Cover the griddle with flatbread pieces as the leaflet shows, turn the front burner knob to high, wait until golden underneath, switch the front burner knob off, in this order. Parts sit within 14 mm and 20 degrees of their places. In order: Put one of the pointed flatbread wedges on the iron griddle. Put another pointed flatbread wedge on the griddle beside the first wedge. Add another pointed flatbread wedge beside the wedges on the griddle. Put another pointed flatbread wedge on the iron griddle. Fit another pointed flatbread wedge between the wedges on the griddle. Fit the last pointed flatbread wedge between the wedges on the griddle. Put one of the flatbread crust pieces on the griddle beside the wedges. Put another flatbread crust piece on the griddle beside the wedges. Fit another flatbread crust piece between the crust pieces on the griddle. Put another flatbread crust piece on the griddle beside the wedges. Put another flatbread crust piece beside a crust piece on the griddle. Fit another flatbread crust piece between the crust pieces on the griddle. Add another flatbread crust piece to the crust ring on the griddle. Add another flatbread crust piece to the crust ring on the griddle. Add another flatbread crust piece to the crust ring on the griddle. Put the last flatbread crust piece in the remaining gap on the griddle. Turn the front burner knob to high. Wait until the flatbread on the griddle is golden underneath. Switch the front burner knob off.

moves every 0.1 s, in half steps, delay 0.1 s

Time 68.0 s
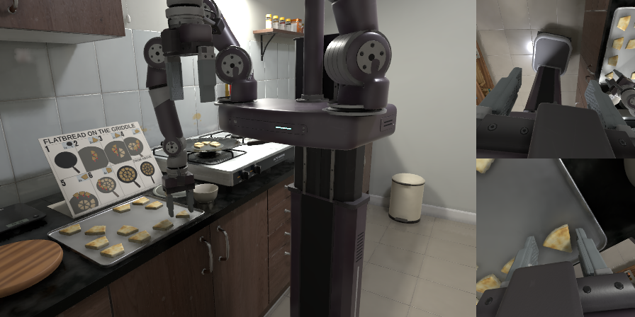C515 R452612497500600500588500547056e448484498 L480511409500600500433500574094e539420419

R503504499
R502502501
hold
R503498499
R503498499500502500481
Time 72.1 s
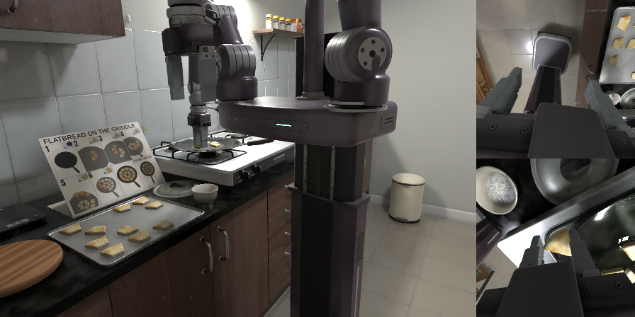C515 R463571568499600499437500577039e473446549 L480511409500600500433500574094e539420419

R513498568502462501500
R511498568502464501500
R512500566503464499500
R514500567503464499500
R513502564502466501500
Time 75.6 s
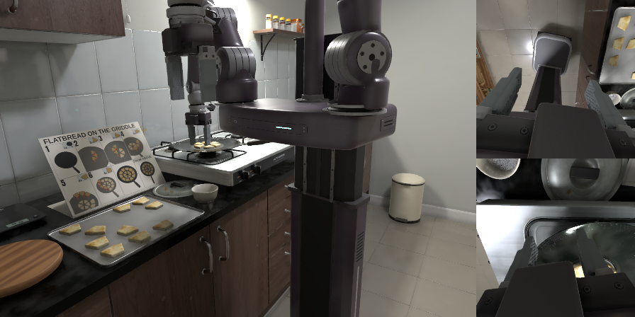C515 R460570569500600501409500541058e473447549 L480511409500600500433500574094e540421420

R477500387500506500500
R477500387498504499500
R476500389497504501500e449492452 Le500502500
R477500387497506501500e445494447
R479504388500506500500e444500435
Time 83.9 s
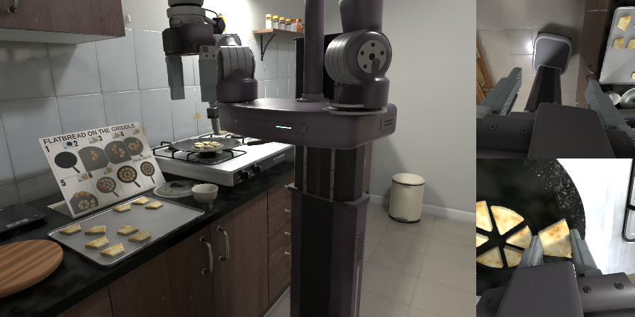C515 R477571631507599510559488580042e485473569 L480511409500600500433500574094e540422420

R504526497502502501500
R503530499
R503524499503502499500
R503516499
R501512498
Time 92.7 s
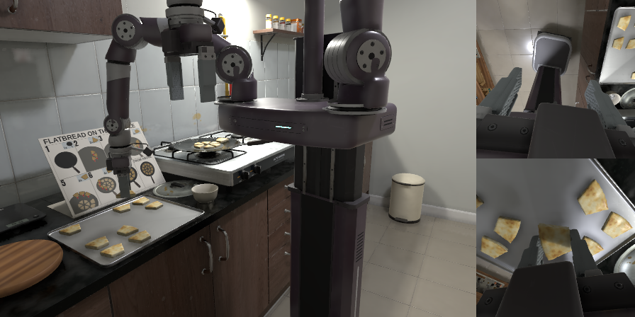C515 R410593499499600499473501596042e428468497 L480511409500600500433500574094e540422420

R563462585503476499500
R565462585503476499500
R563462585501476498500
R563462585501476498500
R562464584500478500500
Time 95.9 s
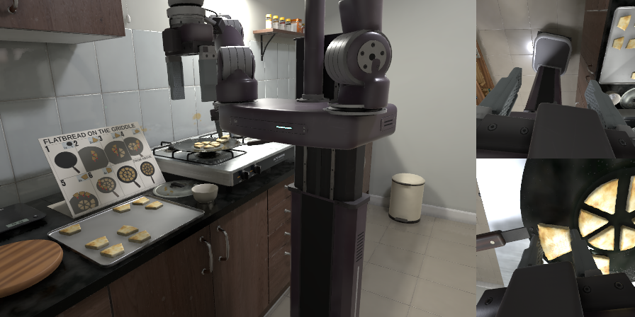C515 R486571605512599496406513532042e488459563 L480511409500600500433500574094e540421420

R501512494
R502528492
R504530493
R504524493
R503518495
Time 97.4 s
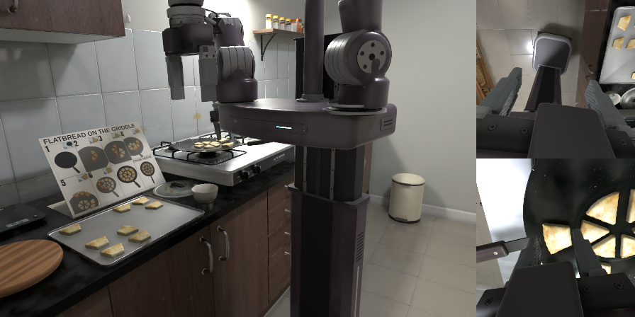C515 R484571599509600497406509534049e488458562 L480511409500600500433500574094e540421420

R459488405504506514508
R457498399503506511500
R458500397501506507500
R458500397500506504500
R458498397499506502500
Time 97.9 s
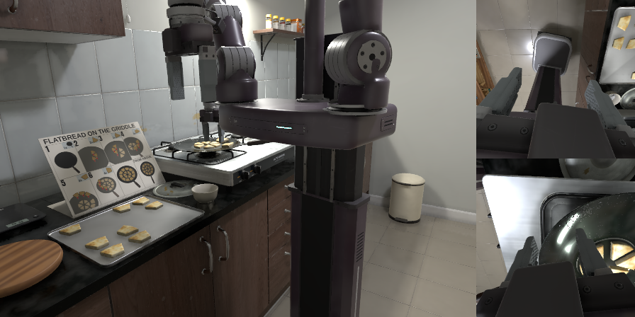C515 R474568573500600501408500539057e483446551 L480511409500600500433500574094e540421420

R459498396497506501500
R461500397497506501500
R458500397499506502500
R458500397499506502500
R461500397497506501500e462498427 Le500498500
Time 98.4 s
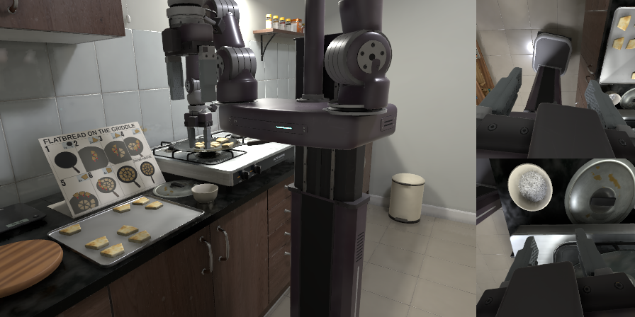C515 R463568546500600501410499544057e471442539 L480511409500600500433500574094e540421420

R460498398498506499500
R456494401497506501500
R457496399496506503500
R459504400496506503500
R459514400497506501500
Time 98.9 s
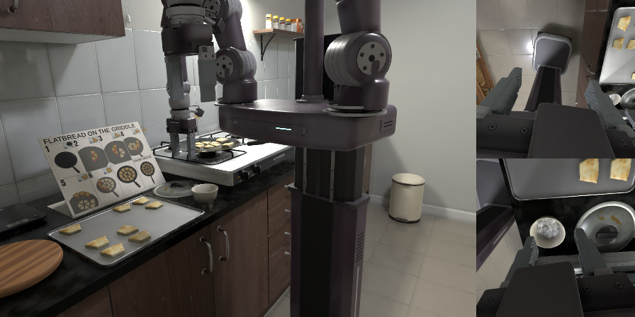C515 R452569519500600501413500549057e460442517 L480511409500600500433500574094e540421420

R460524403497506501500
R459534405496506503500
R461542408496506503500
R465548413497506501500
R467554414497506501500
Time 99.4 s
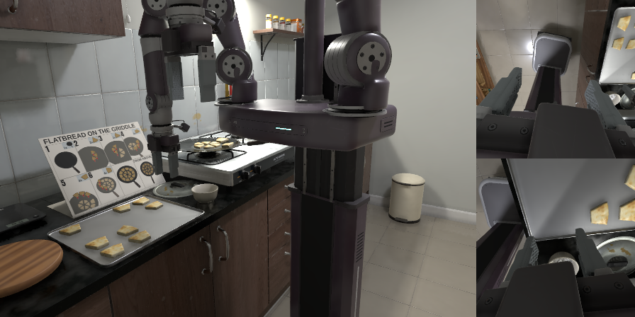C515 R442579494500600501416500554057e451450495 L480511409500600500433500574094e540421420

R465556413496506503500
R464556415496506503500
R466554416497506501500
R469552419497504501500
R470550425497504501500
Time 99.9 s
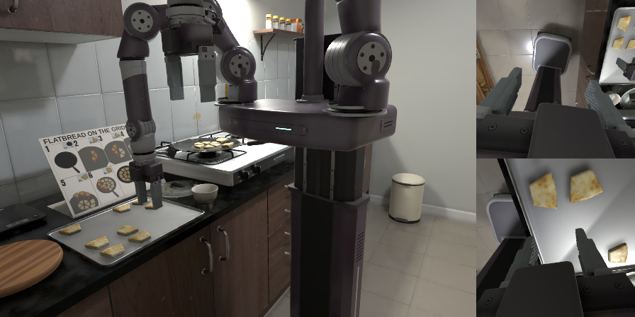C515 R434595472500600501419500559057e442466476 L480511409500600500433500574094e540421420

R474540438
R481530455
R491514475
hold
hold
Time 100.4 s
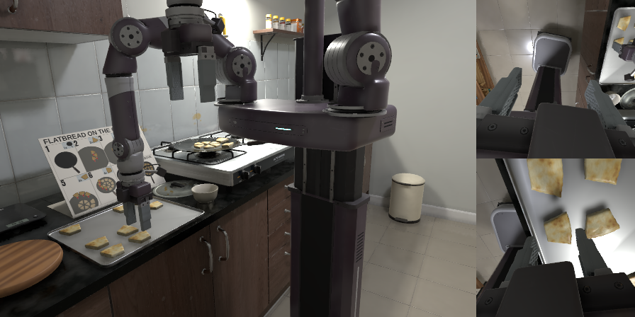C515 R429603460500600501420500560057e436476463 L480511409500600500433500574094e540421420

hold
R500500500
hold
R501508503
R502524505
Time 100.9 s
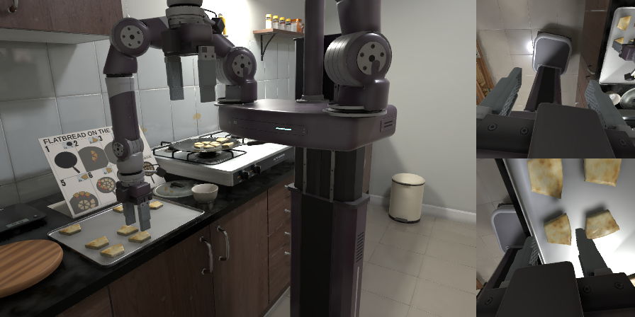C515 R428604460500600500420500560057e436476464 L480511409500600500433500574094e540421420

R502534508
R502532508
R502524505
R503520504
R502512501499500502500
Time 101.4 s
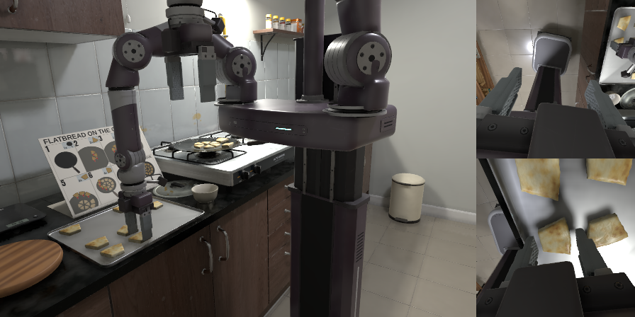C515 R429612461500600500420500560057e436484465 L480511409500600500433500574094e540421420

R500506500
R500502500
hold
hold
hold
R503498499500500500483
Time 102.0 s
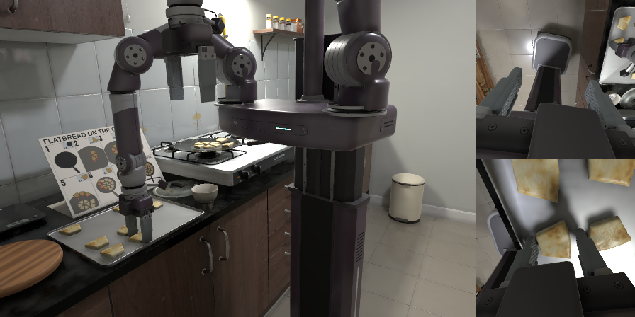C515 R428614462500600500420500560057e437487466 L480511409500600500433500574094e540421420

hold
hold
R502498501500500500494
hold
hold
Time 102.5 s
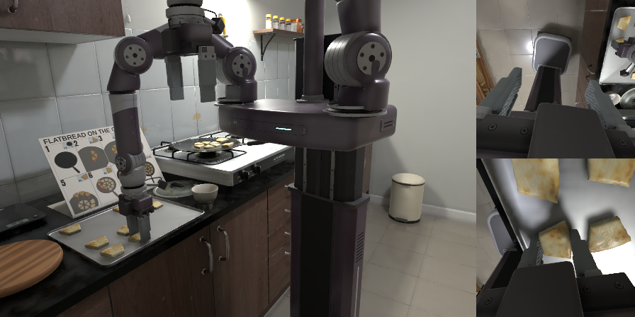C515 R428614461500600500420500560042e437487466 L480511409500600500433500574094e540421420

hold
R503498499500500500507
R504486500
R504464502
R507444513500508500500
R518432535500522500500
R524432556500532500500
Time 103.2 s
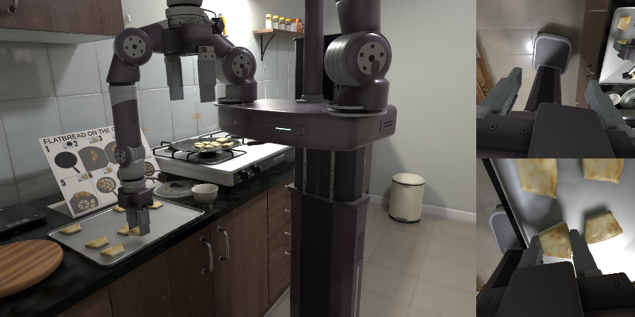C515 R429607462500600500421500562042e437480467 L480511409500600500433500574094e540421420

R531438574500536500500
R534444580501536498500
R536448581501536498500
R535448583503538499500
R534446580503536499500
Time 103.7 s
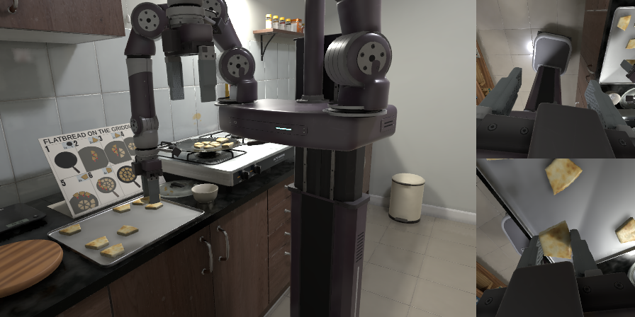C515 R435590481499600498445501583042e446463484 L480511409500600500433500574094e540421420

R536446581501536498500
R536448584502538496500
R536454585504538497500
R536460588503538499500
R535470590501536498500
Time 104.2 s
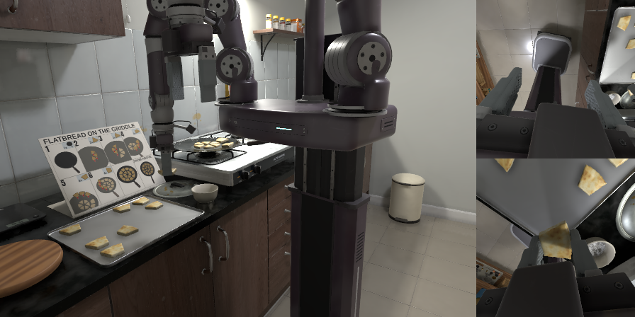C515 R443576503499600499477501597042e454449502 L480511409500600500433500574094e540421420

R537478591501536498500
R538486594504538497500
R539492596504538497500
R541498595501536498500
R540500594503536499500
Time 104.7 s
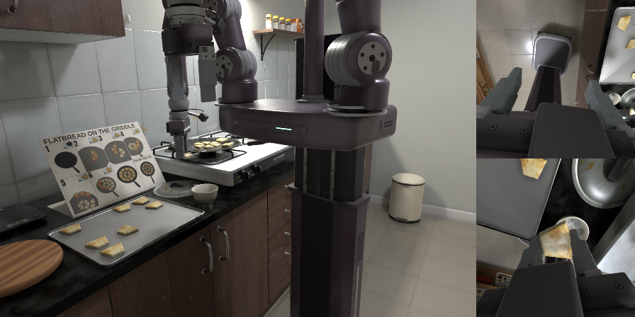C515 R452570528499600499511501599042e461444523 L480511409500600500433500574094e540421420

R536500588503534499500
R531500574501530498500
R526500564501526498500
R523502554503522499500
R518502537503516499500
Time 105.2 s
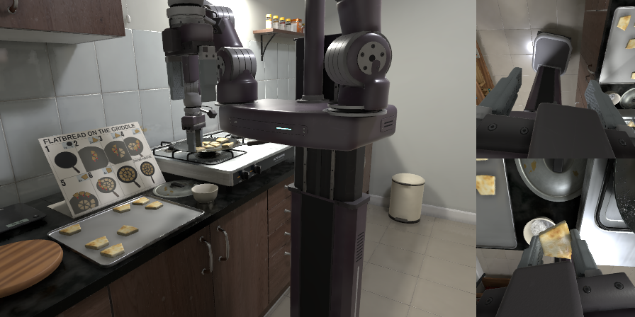C515 R460570550499600499539501592042e467443543 L480511409500600500433500574094e540421420

R515500526501512498500
R514498524501510498500
R514498524499510497500
R512500525500510496500
R512500525502510496500
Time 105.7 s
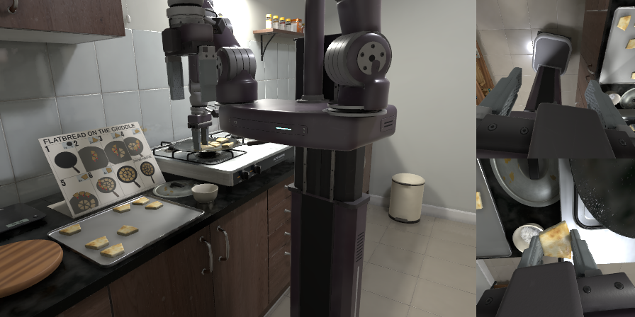C515 R464571559498600500550501586042e471444549 L480511409500600500433500574094e540421420

R513498530501512498500
R521498553500520500500
R530498578500530500500
R537498591501536498500
R539498592501536498500
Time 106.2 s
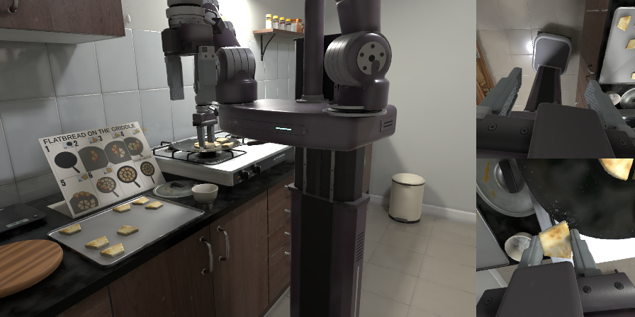C515 R468571572499600499564501576042e477446553 L480511409500600500433500574094e540421420

R539498592504536497500
R537498591506536494500
R535496590506536489500
R536496588507534488500
R536498585509532487500
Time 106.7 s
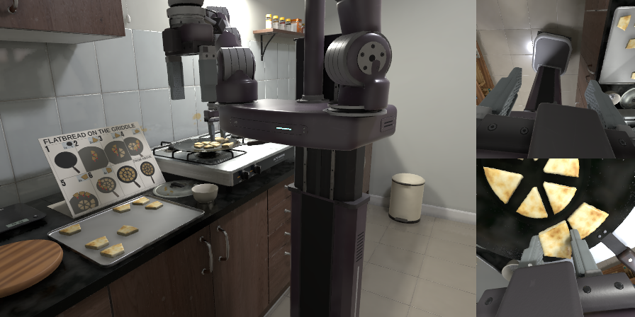C515 R478571598503600500586497550042e485454561 L480511409500600500433500574094e540421420

R534498580508530489500
R527496567507522492500
R521496550505512496500
R511498526
hold
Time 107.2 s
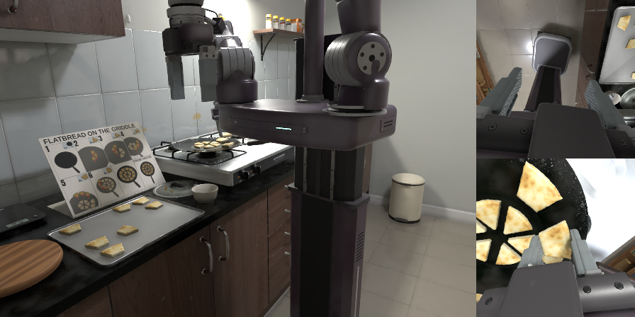C515 R486571618512599503595488529042e488464567 L480511409500600500433500574094e540421420

hold
hold
hold
R501512498
R501528498500498500500
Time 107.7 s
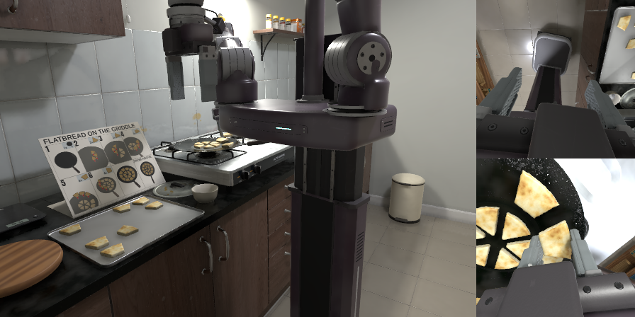C515 R486571619512599504595487529042e488465567 L480511409500600500433500574094e540421420

R501530498
R501524498
R501518498502498501500
R501514498
R502508496
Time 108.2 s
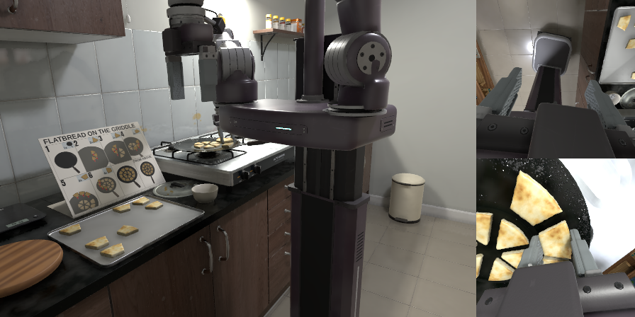C515 R486578619512599504594488531042e488470569 L480511409500600500433500574094e540421420

R501502498500500500510
R501498498500500500507
R501494498
R498474495
R493454487500496500500
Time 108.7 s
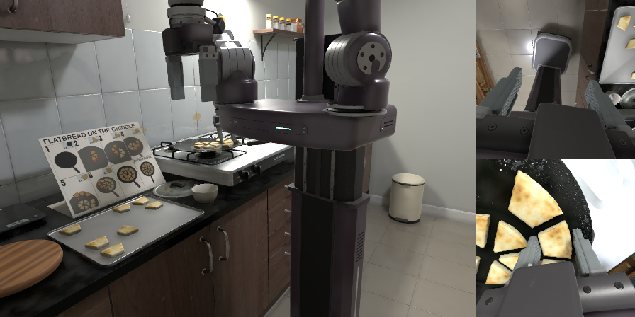C515 R487579619512599504594488531049e488471569 L480511409500600500433500574094e540421420

R481452460497486505500
R468462428493474510500
R459480407492468511500
R453494397492466514508
R454500393494464511500
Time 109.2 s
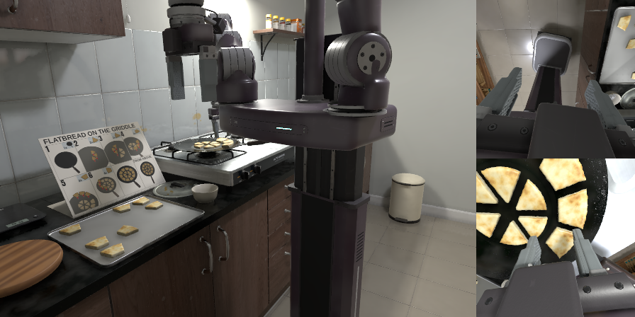C515 R481570606506600502588494546049e487457563 L480511409500600500433500574094e540421420

R457500395496464507500
R457500395497464505500
R457500395497466501500
R458500393497466501500
R456500392497464501500
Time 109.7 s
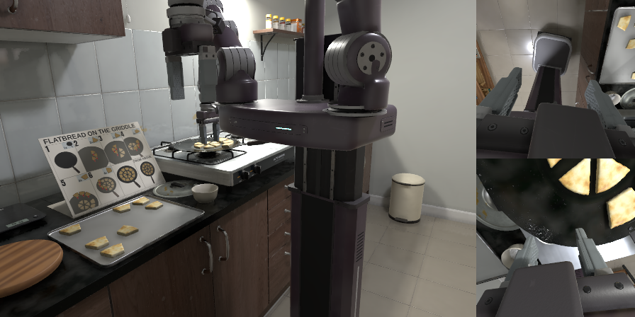C515 R469570578500600501569499572057e478447554 L480511409500600500433500574094e540421420

R458500393497464501500
R457500395499464502500
R457500395500464500500
R459500396498466499500
R458498397498466499500
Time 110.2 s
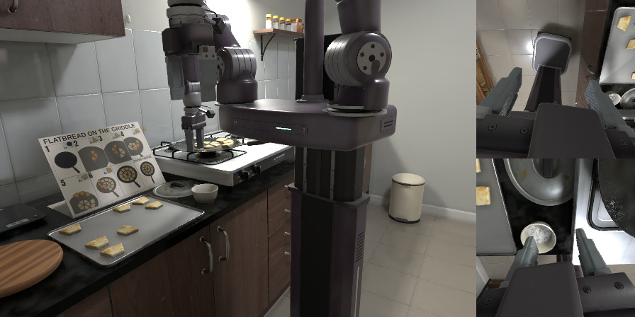C515 R458570550500600501541500591057e464443543 L480511409500600500433500574094e540421420

R458498397499464502500
R458500397499464502500
R460506394497464501500
R461514397497464501500
R460520398497464501500
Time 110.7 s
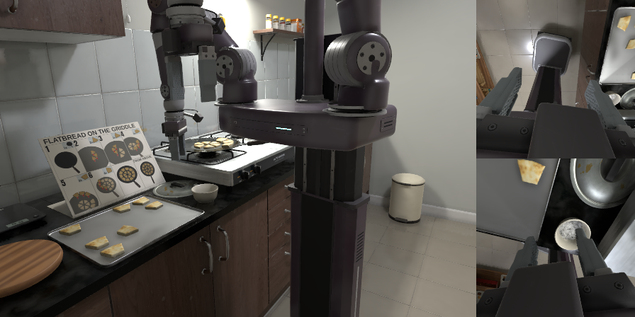C515 R447571522500600501510499599057e447443522 L480511409500600500433500574094e540421420

R460528401499466502500
R462534402499466502500
R464538403497464501500
R463540405497464501500
R463542405497464501500
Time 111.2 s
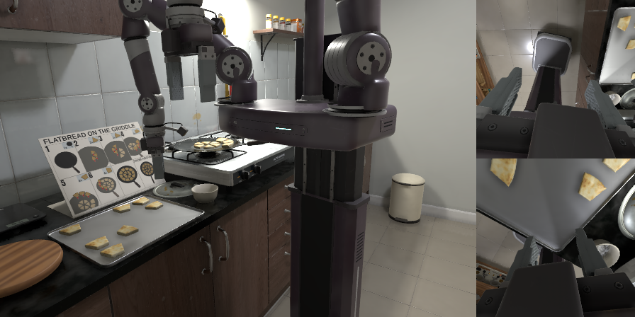C515 R436579495501600501478499597057e434451495 L480511409500600500433500574094e540421420

R464542407497464501500
R464542407498466504500
R464542407498466504500
R463542405499464502500
R462540406499464502500
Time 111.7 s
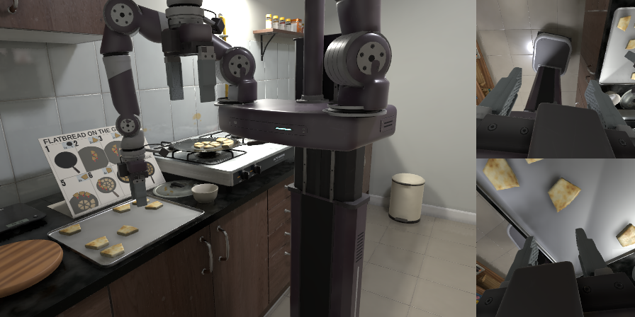C515 R426591470500600501447500585057e431464471 L480511409500600500433500574094e540421420

R465538410499466502500
R468536417499472502500
R475530429499482502500
R480522448
R490510472
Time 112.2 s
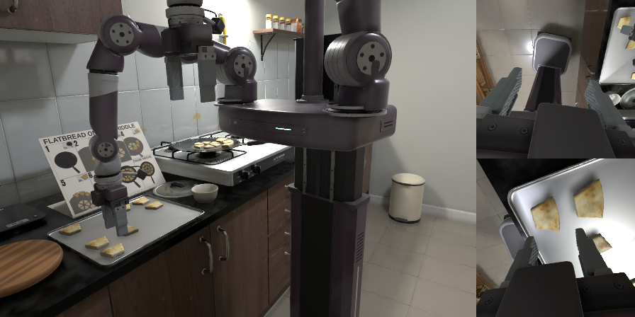C515 R417602447500600501427500568057e433476456 L480511409500600500433500574094e540421420

R499502490
hold
hold
hold
hold
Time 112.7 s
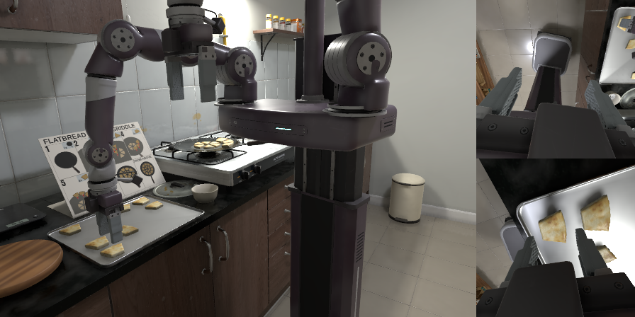C515 R415603443500600500427500568057e433479454 L480511409500600500433500574094e540421420

hold
R504498502
hold
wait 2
R504518497
R504534497
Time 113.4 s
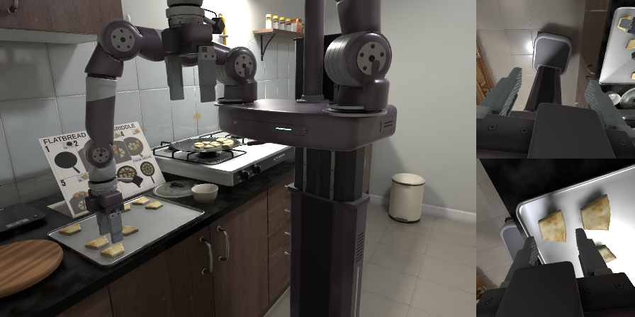C515 R415603444500600500426500568057e433478454 L480511409500600500433500574094e540421420

R504536497
R504530497
R505522498
R504516500
R502510501
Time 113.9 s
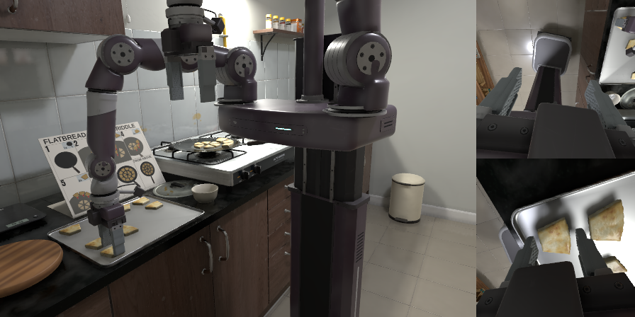C515 R416612443500600500426500568057e432487453 L480511409500600500433500574094e540421420

R502506501
hold
hold
R502496501500500500483
hold
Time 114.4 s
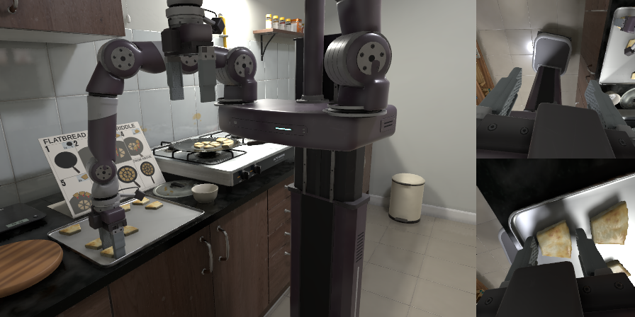C515 R416614443500600500426500568057e432489453 L480511409500600500433500574094e540421420

hold
R503498499500500500494
hold
hold
R502498501500500500507
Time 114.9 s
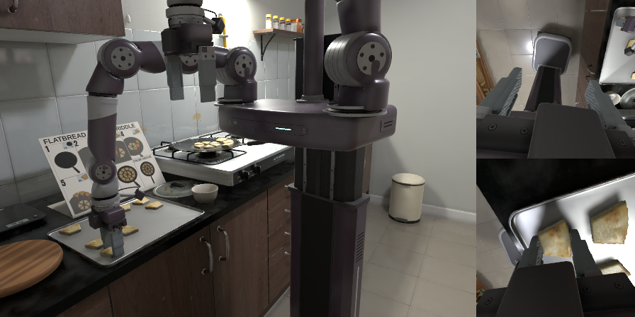C515 R416614443500600500427500568042e432489453 L480511409500600500433500574094e540421420

hold
hold
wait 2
R502474501
R502450508
R508440536500498500500
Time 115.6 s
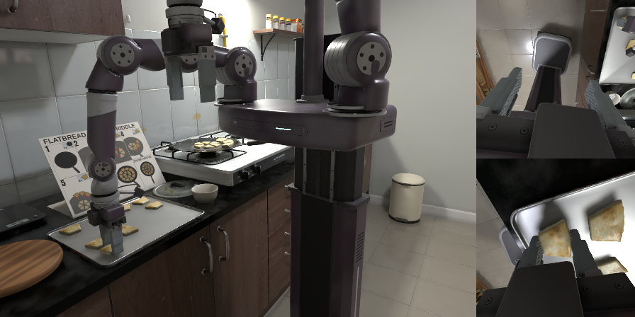C515 R416610443500600500426500568042e432487453 L480511409500600500433500574094e540421420

R515442565500494500500
R517454586501492498500
R518464601501492498500
R518468605501494498500
R520468606501492498500
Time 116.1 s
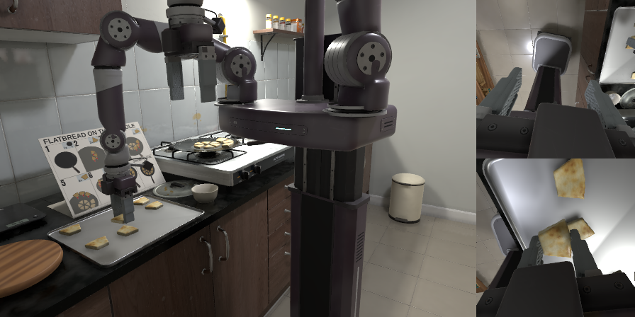C515 R419598464500600500423500563042e430472466 L480511409500600500433500574094e540421420

R521470605500492500500
R520468606500492500500
R517466607501492498500
R515468606503492499500
R513468605502492501500
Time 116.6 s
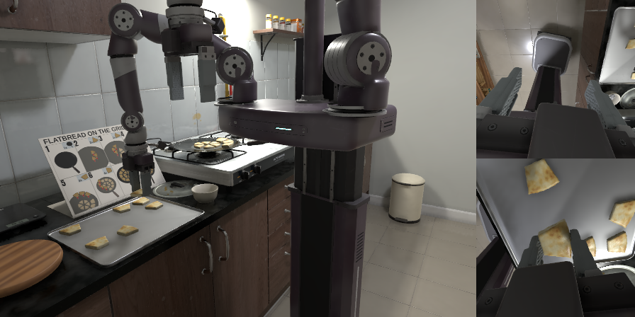C515 R424590493500600499418501557042e428463491 L480511409500600500433500574094e540421420

R514466603503492499500
R515464606503494499500e548472583 Le500498500
R514464608503494499500e553474579 Le500496500
R514464608500492500500e549476577
R515464606500492500500e547478573
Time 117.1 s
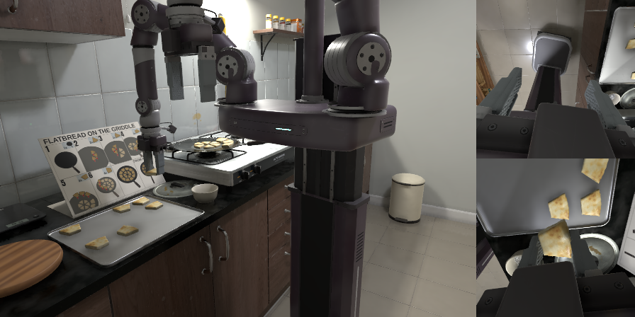C515 R428581521500600500414500552042e438455515 L480511409500600500433500574094e540421420

R519468608501492498500e543482567
R521470607501492498500e543486562
R520472606503492499500e542492557
R519474608503492499500e539498553
R519480608503492499500e538504552
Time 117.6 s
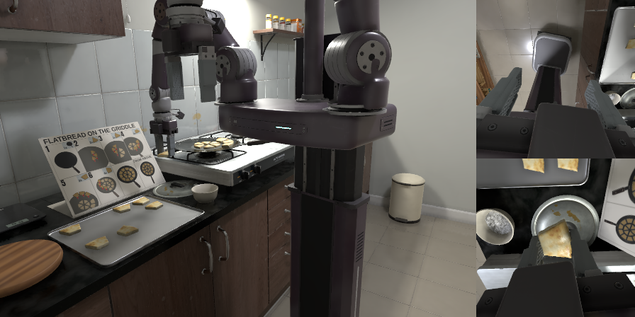C515 R432573550500600499411500545042e450450533 L480511409500600500433500574094e539420419

R520484609503492499500e531514551
R519488611503492499500e531518551
R519494611502492501500e525528550
R520498609502494501500e527534551
R519498611504494502500e525540550
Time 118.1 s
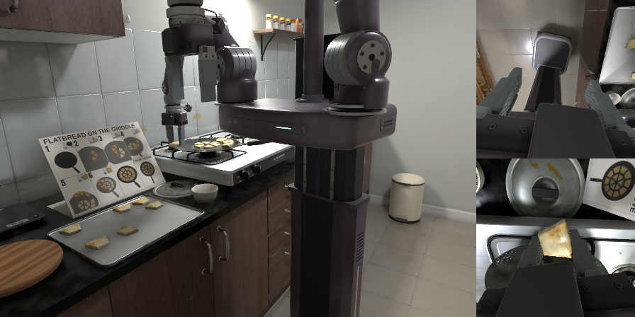C515 R436571580499600499408500538042e459454547 L480511409500600500433500574094e539420419

R516498609505492507500e529540548
R514498608507492513500e531544547
R516498604507492513500
R515498597507494513500
R512496579506496510500
